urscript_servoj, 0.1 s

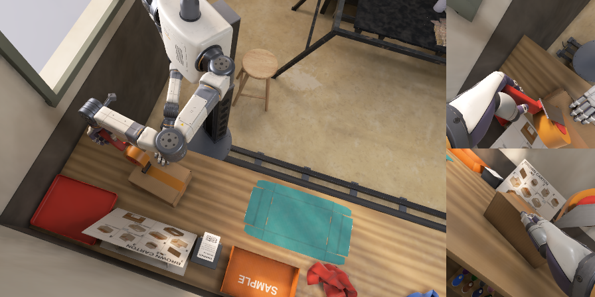R joints -11 -4 -49 92 -18 -30 8, 335 180 855, 26 25 -93, 67 65 36, 29, tips 55 104 74, 27 143 97, 4 153 101, -18 145 98, -40 123 85. L joints 86 26 -91 92 82 -80 -1, 533 81 1111, -13 49 -86, -38 78 50, 16, tips 15 -29 124, 19 -60 125, 5 -60 126, -12 -50 119, -28 -56 109. Torso joints 866. Base. Camera 515 724 2241, -28 -26 -92, -79 61 6
servoj([-0.1892, -0.0651, -0.8547, 1.6088, -0.3140, -0.5305, 0.1480]) # right
rq_move(177) # right
set_thumb([0.055, 0.104, 0.074]) # right
set_index([0.027, 0.143, 0.097]) # right
set_middle([0.004, 0.153, 0.101]) # right
set_ring([-0.018, 0.145, 0.098]) # right
set_little([-0.040, 0.123, 0.085]) # right
servoj([1.5095, 0.4568, -1.5887, 1.6009, 1.4329, -1.4007, -0.0213]) # left
rq_move(213) # left
set_thumb([0.015, -0.029, 0.124]) # left
set_index([0.019, -0.060, 0.125]) # left
set_middle([0.005, -0.060, 0.126]) # left
set_ring([-0.012, -0.050, 0.119]) # left
set_little([-0.028, -0.056, 0.109]) # left
set_torso([0.866])
set_base([0.000, 0.000, 0.0000])

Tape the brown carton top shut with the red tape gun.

servoj([-0.1740, -0.0689, -0.8570, 1.5910, -0.2928, -0.5742, 0.1431]) # right
rq_move(217) # right
set_index([0.027, 0.140, 0.100]) # right
set_middle([0.003, 0.141, 0.113]) # right
set_ring([-0.018, 0.143, 0.100]) # right
set_little([-0.040, 0.122, 0.085]) # right
servoj([1.4990, 0.4073, -1.5767, 1.5449, 1.4266, -1.3800, -0.0275]) # left
rq_move(253) # left
set_thumb([0.025, -0.068, 0.105]) # left
set_index([0.020, -0.038, 0.115]) # left
set_middle([0.005, -0.046, 0.118]) # left
set_ring([-0.013, -0.051, 0.120]) # left
